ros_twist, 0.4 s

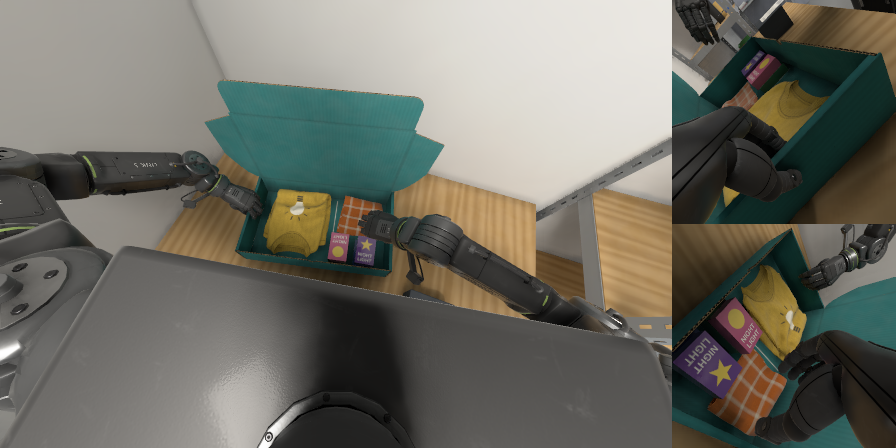R 340 -59 963, 40 -16 -90, 15 98 -10, 50, tips 13 9 105, 18 71 105, 3 72 105, -10 72 102, -23 73 92. L 369 327 865, -1 -3 -100, 10 99 -4, 5, tips 14 -31 104, 18 -49 105, 4 -48 103, -10 -46 102, -23 -47 92. Base. Camera 111 12 1490, 40 7 -91, 18 -98 0

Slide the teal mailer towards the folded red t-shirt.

right_twist: {linear: {x: 0.014, y: -0.107, z: 0.006}, angular: {x: 0.00, y: 0.00, z: 0.00}}
right_gripper: {position: 0.048}
right_thumb: {thumb_x: 0.000, thumb_y: 0.000, thumb_z: 0.000}
right_index: {index_x: 0.000, index_y: -0.004, index_z: 0.000}
right_middle: {middle_x: 0.000, middle_y: -0.004, middle_z: 0.000}
right_ring: {ring_x: 0.000, ring_y: -0.007, ring_z: 0.000}
right_little: {little_x: 0.000, little_y: -0.003, little_z: 0.000}
left_twist: {linear: {x: 0.002, y: -0.056, z: 0.000}, angular: {x: -0.01, y: -0.02, z: -0.02}}
left_gripper: {position: 0.000}
left_thumb: {thumb_x: 0.000, thumb_y: 0.000, thumb_z: 0.000}
left_index: {index_x: 0.000, index_y: 0.000, index_z: 0.000}
left_middle: {middle_x: 0.000, middle_y: 0.000, middle_z: 0.000}
left_ring: {ring_x: 0.000, ring_y: 0.000, ring_z: 0.000}
left_little: {little_x: 0.000, little_y: 0.000, little_z: 0.000}
cmd_vel: {linear: {x: 0.000, y: 0.000}, angular: {z: 0.000}}
